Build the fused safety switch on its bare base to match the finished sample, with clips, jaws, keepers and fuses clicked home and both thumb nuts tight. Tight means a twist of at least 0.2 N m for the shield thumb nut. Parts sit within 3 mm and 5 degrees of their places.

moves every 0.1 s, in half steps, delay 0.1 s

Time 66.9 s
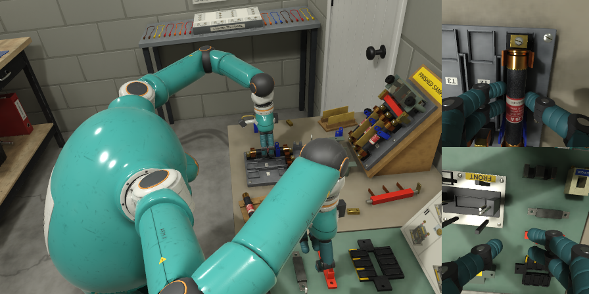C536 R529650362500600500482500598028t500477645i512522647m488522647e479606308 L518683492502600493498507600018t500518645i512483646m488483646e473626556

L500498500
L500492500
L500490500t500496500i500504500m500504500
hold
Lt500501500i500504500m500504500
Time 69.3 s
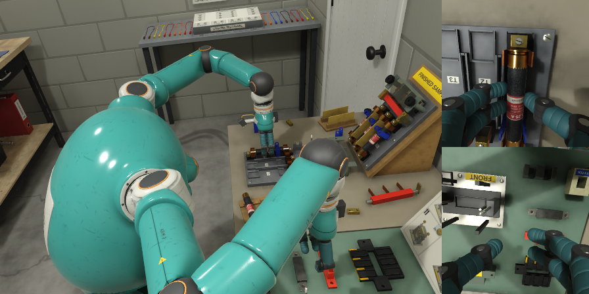C536 R529651362500600500482500598028t500477645i512522647m488522647e479606308 L518682492503600493498507600017t500518644i512484646m488484646e473626556

L500502500
L500504500
L498506499
hold
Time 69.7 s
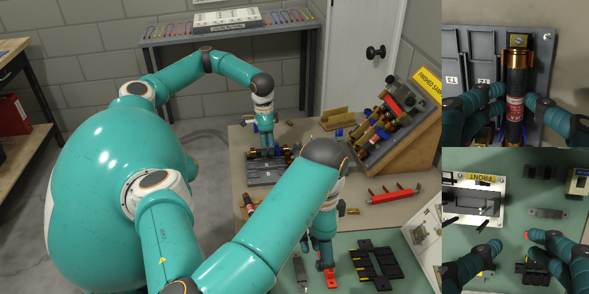C536 R529650362500600500482500598028t500477645i512522647m488522647e479606308 L518683492502600493498507600018t500518644i512483646m488483646e473627556

Lt500498499
L500502500t500503501i500502501m500502501
Lt500501501i500500501m500500501
Lt500497499i500503499m500502499
Lt500491498i500506498m500506498
Lt500499501i500502500m500502500
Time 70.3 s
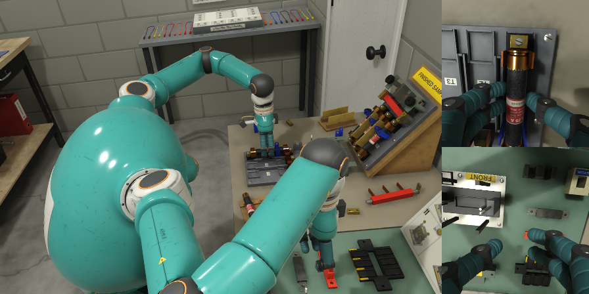C536 R529650362500600500482500598028t500477645i512522647m488522647e479606308 L518684492502600493498507600018t500518645i512484646m488484646e473627556

Lt500501500i500501500m500501500
Lt500497499i500504499m500504499
Lt500492496i500507497m500507497
Lm500506498
L500498500t500491497i500507498m500507498
L500494500
hold
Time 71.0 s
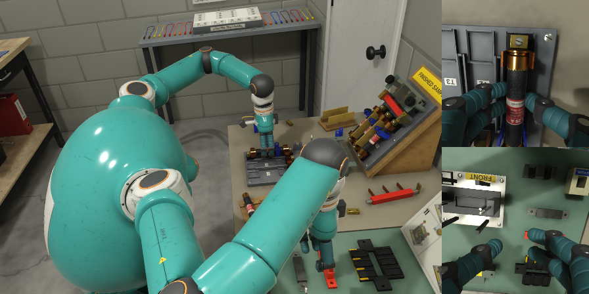C536 R530650362500600500482500598028t500477645i512522647m488522647e479606308 L518684492502600493498507600014t500516644i512486646m488486646e473627556

Li500508498
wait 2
Lt500495499i500504499m500504499
Lt500499500i500500499m500499500
Lt500501500i500498500m500498500
Lt500503500i500497500m500497500
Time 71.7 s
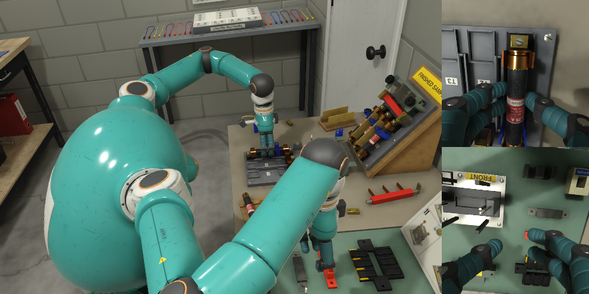C536 R530650362500600500482500598028t500477645i512522647m488522647e479606308 L518683492502600493498507600016t500518645i512485647m488485647e473627556

Lt500503500i500497500m500497500
L500500500
Li500496500m500497500
Lt500501500
Lm500498500
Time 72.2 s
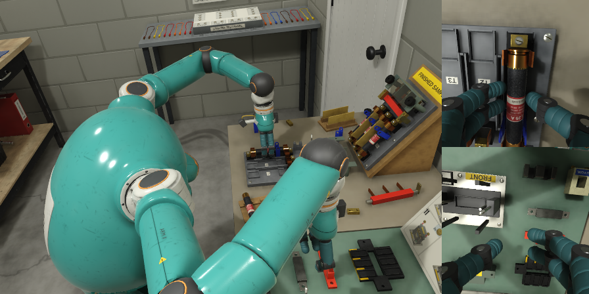C536 R529650362500600500482500598028t500477645i512522647m488522647e479606308 L518683492503600493498507600023t500521645i512481647m488481647e473627556

Lt500501500
R505492506 L500490500
R514480515 L500470500
R533476536 L495446511500498500500t500504500i500496500m500496500
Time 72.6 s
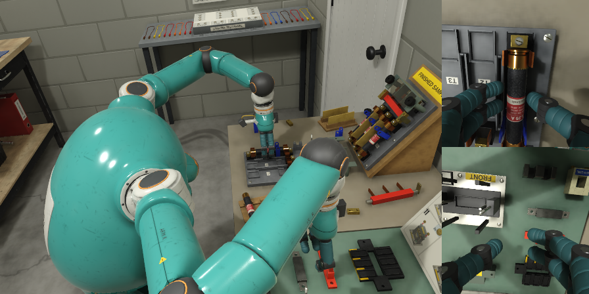C536 R530650362500600500482500598028t500477645i512522647m488522647e480606308 L518682492502600493498507600025t500522645i512479647m488479647e473626556

R557484564 L479428529502496501500e472454519
R577498585 L458424554502494501500t500504500m500496500
R584510595 L442432577502490501500t500502500
R586520597 L429444592503488502500
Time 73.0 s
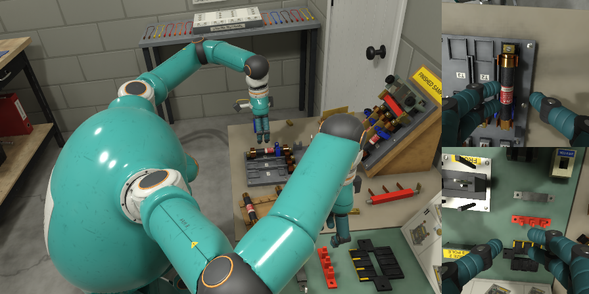C536 R541646374499600500482500598028t500477645i512522647m488522647e496603316 L514668497503600494496506600033t500525645i512476647m488476647e467618560

R584526595500500497500 L422452597503486502500
R584530593e584502588 L422458597503486502500
R585534594e575506591 L421462599503486502500
R585536594e568512596 L420468600503486502500
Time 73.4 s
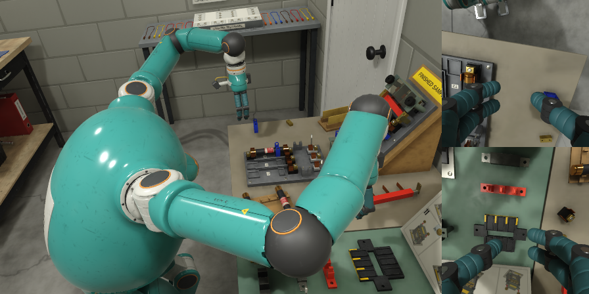C536 R559652395499600500482500598028t500477645i512522647m488522647e517603334 L497657518503600496486505599034t500526645i512475647m488475647e442611571

R584540593e562520602 L422472601505486504500
R583544590e555522604 L423476600503486502500
R581550589 L424484598502486504500
R579554585 L436490582503490502500
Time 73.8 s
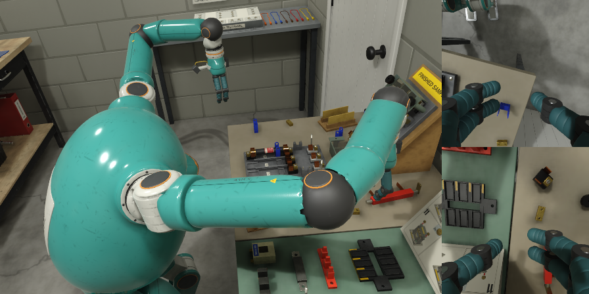C536 R577660416499600500482500598028t500477645i512522647m488522647e531607357 L480651539502600498475502597034t500526645i512475647m488475647e413605571

R573562580 L455504556503492502500
R559560562 L475508531
R536552536
R519534514 L499500502
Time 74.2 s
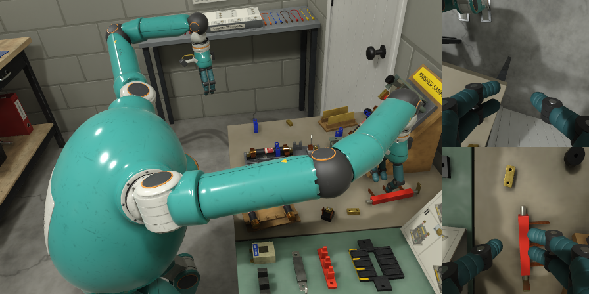C536 R591672433499600500482500598028t500477645i512522647m488522647e537616382 L469651552500600499470501595034t500526645i512475647m488475647e397602567

R508514503
hold
hold
hold
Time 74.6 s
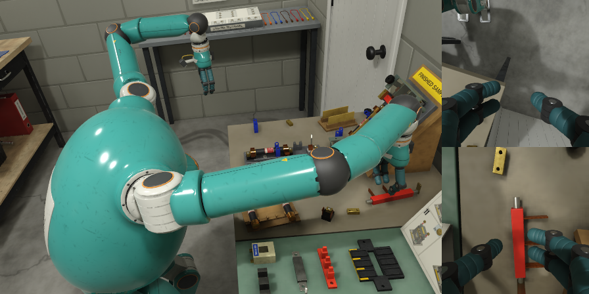C536 R594677435500600500482500598028t500477645i512522647m488522647e537619385 L469651552500600500470500595034t500526645i512475647m488475647e396601566

R502512504
R504522508
R504530505
R502532501
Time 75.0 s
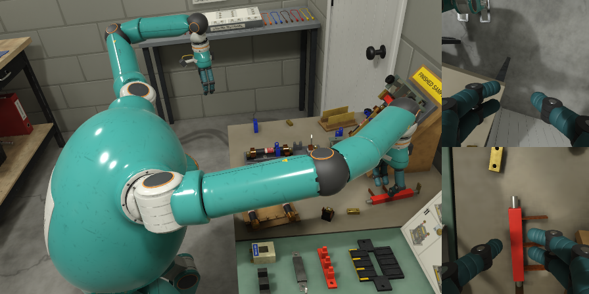C536 R594680436500600500482500598028t500477645i512522647m488522647e537620386 L469651552500600500470500595034t500526645i512475647m488475647e396601566

R500534500
R500530500e500508503
R500522500
R500512500
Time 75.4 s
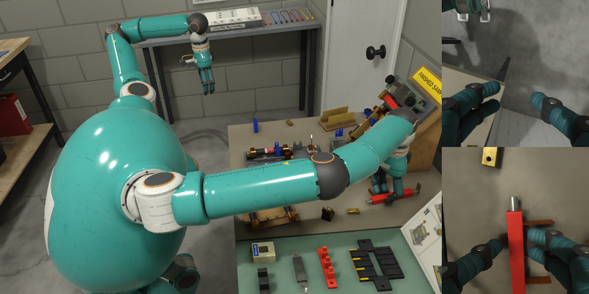C536 R594686436500600500482500598028t500477645i512522647m488522647e538624387 L469651552500600500470500595034t500526645i512475647m488475647e396601566

hold
R500502500
Rt500504500i500496500m500496500
Rt500505500i500495500m500495500
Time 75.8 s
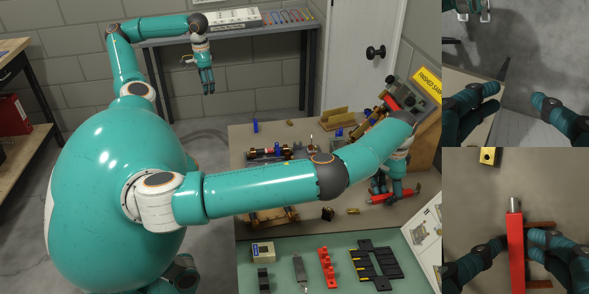C536 R594688436500600500482500598027t500477645i512522647m488522647e537624387 L469651552500600500470500595034t500526645i512475647m488475647e396601566

Rt500505500i500495500m500495500
Rt500505500i500495500m500495500
Rt500505500i500495500m500495500
Rt500502499i500498499m500498499
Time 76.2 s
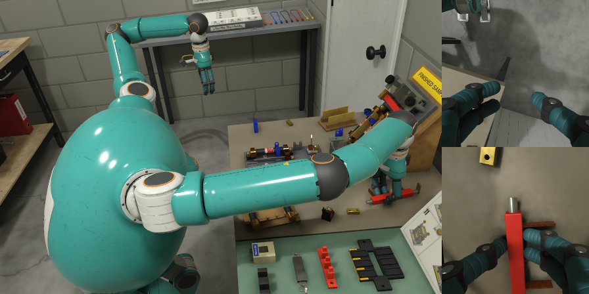C536 R594688436500600500482500598016t500483646i512516647m488516647e538624387 L469651552500600500470500595034t500526645i512475647m488475647e396601566

Rt500508497i500494498m500494498
Rt500513494i500490496m500490496
Rt500515493i500489495m500489495
Rt500515493i500488495m500488495
Rt500515494
hold
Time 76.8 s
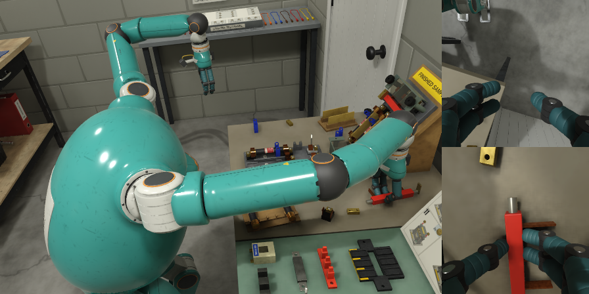C536 R594688436500600500482500598012t500485645i512514646m488515646e538624387 L469651552500600500470500595034t500526645i512475647m488475647e396601566

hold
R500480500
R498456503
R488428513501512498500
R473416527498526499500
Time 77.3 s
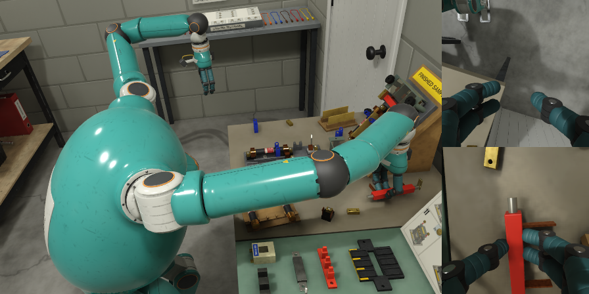C536 R594682436500600500483500599012t500485645i512514646m488515646e537622387 L469651552500600500470500595034t500526645i512475647m488475647e396601566

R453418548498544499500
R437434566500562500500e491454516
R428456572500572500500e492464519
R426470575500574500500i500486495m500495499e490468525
